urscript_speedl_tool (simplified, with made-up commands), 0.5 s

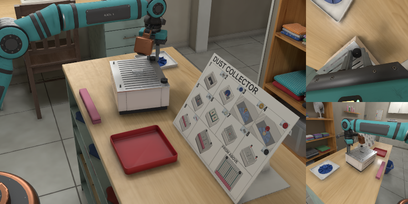R 3 647 1371, 0 100 0, 97 0 -25, 26. Camera 775, 0 54 84, 100 -1 0

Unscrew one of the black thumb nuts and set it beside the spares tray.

speedl(in_tool([0.000, 0.000, 0.000, 0.00, 0.00, -2.08]), a=5)
rq_move(255)
